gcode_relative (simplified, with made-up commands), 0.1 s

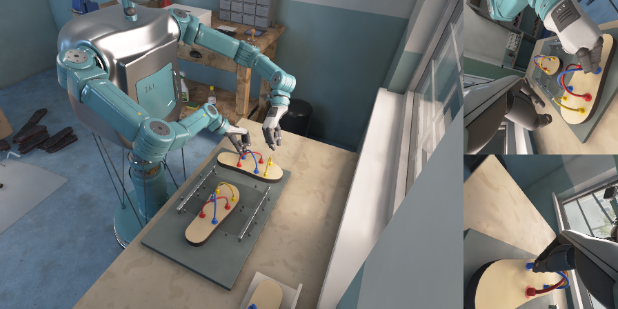R 464 67 69, 39 -13 -91, 54 83 12, 0, tips 13 42 126, 16 56 127, 6 44 68. L 587 74 151, 39 -10 -92, 18 98 -4, 9, tips 15 -30 124, 15 -64 126, 7 -44 74. Base. Camera 806 -745 817, -33 68 -65, 89 46 3

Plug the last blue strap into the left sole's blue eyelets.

T1 G91 G1 X-0.1 Y0.6 Z2.0
T1 M100 (middle) 0.0 0.0 0.9
T2 G91 G1 X0.0 Y0.0 Z0.0 A0.0 B0.0 C0.0 S8.9
